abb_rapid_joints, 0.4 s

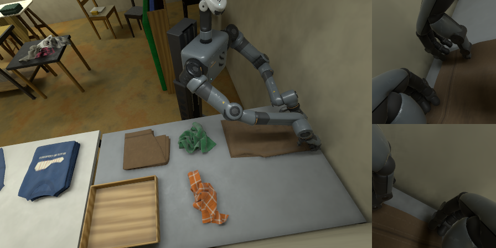R joints 61 17 -51 46 53 -48 6, 762 -57 32, -1 -1 -100, 87 48 -1, 44, tips 17 16 123, 26 77 124, 6 77 124, -15 77 121. L joints 46 26 -56 82 22 -67 58, 668 39 34, 0 1 -100, -100 6 0, 44, tips 17 -16 124, 26 -77 125, 6 -77 125, -15 -77 121. Torso joints 648. Base. Camera 525 -780 999, -39 41 -82, 82 57 -10
T_ROB_R: MoveAbsJ [61.3,17.2,-51.0,45.6,53.4,-47.8,6.0], vmax, fine, tool0;
T_ROB_R: g_MoveTo 44.1;
T_ROB_R: Set_thumb [17.1,16.4,123.1];
T_ROB_R: Set_index [26.3,76.7,124.3];
T_ROB_R: Set_middle [5.6,77.4,124.5];
T_ROB_R: Set_ring [-15.3,77.2,121.1];
T_ROB_L: MoveAbsJ [46.5,26.0,-56.0,81.8,21.6,-67.0,58.1], vmax, fine, tool0;
T_ROB_L: g_MoveTo 44.0;
T_ROB_L: Set_thumb [17.1,-16.4,123.9];
T_ROB_L: Set_index [26.2,-76.5,124.9];
T_ROB_L: Set_middle [5.6,-77.2,124.7];
T_ROB_L: Set_ring [-15.3,-77.3,121.1];
Set_torso [647.5];
Set_base [0.0,0.0,0.0];

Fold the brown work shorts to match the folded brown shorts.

T_ROB_R: MoveAbsJ [60.1,16.7,-51.3,44.9,52.9,-46.3,5.7], vmax, fine, tool0;
T_ROB_R: g_MoveTo 44.4;
T_ROB_R: Set_thumb [17.1,16.1,123.0];
T_ROB_R: Set_index [26.1,76.8,124.3];
T_ROB_R: Set_middle [5.6,77.2,124.8];
T_ROB_R: Set_ring [-15.3,77.5,120.4];
T_ROB_L: MoveAbsJ [45.8,25.1,-56.7,79.9,20.6,-65.3,58.5], vmax, fine, tool0;
T_ROB_L: g_MoveTo 44.4;
T_ROB_L: Set_thumb [17.2,-16.1,123.9];
T_ROB_L: Set_index [26.3,-76.7,125.0];
T_ROB_L: Set_middle [5.6,-76.8,124.8];
T_ROB_L: Set_ring [-15.4,-76.8,121.1];
